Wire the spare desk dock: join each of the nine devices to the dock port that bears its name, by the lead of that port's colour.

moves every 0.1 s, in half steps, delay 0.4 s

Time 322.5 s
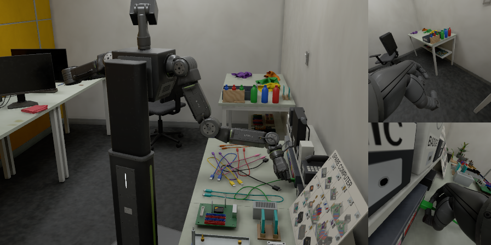C518 R613697633540591486482492402003t514528590i515551593m505538553r492535547l482535542e527647679 L430637836546587479459500409020t514483591i514438591m505464562r492466555l482467550e341601779

hold
hold
R506502499t503514492i504483490
R502500500t500501500i500499500
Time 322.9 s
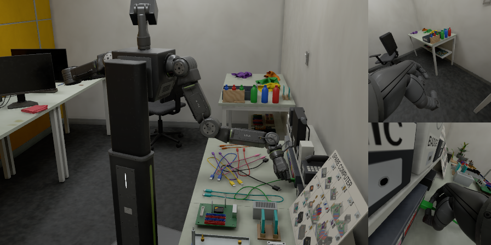C518 R613697633540591486482492402003t514528590i515551593m505538553r492535547l482535542e527646679 L430637836546587479459500409020t514483591i514438591m505464562r492466555l482467550e341601779

Rt500499500i500501500
Rt500498500i500502500
R500502500t501498500i500502500
R496498500t500497500i499503500
R488488501t500497500i499503500e483504494
R476476503t500497500
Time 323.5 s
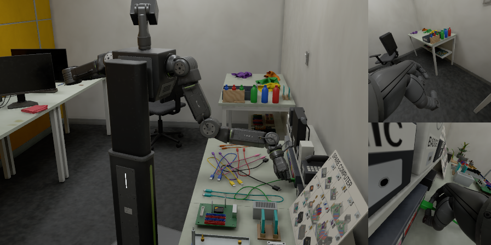C518 R613697633540591486482492402006t513527590i515553593m505538553r492535547l482535542e527647679 L431637836545587479459499409020t514483591i514438591m505464562r492466555l482467550e341601779

R456466505500496500500t500499500i500500499m500499504r500500501l500499503
R437460513500488500500m500500505r500499505
R423460535500476500500t501501500m500500505r500499504l501498505
R420464559502462500500i500499499m500500505r500498504l500499502
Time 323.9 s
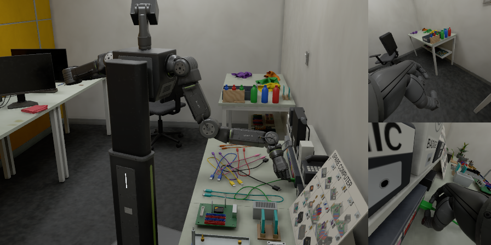C518 R611695634540591486482492402010t514524590i514556593m505538553r492535547l482535542e524647678 L431637836545587479459499409020t514483591i514438591m505464562r492466555l482467550e341601779

R431474588502448500500m500499504r500499504l500500501e379510493
R447484606502440500500l500500501e390498484
R459492619504434502500m500500502r500501503l501500503e406484454
R463496623504432502500e423468426
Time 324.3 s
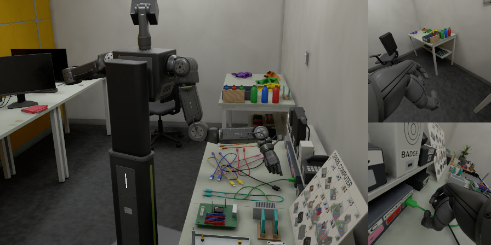C518 R599688639541591491495493400010t514524590i514555592m505537559r492534551l482533547e507652678 L431637836545587479459499409020t514483591i514438591m505464562r492466555l482467550e341601779

R463498623504430504500e441458408
R461498623504432504500l500500501e466448397
R462496625504432504500e494440390
R462496625504430504500e520436391
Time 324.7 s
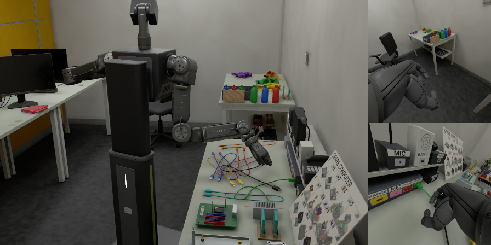C518 R591685660541591508533493406009t515524590i514555591m505536562r492534555l482533549e489650672 L431637836545587479459499409020t514483591i514438591m505464562r492466555l482467550e341601779

R462498625505430506500e533446414
R462500625505430506500e538462441
R464498627505430506500e544474461
R466496625505432506500e553482472
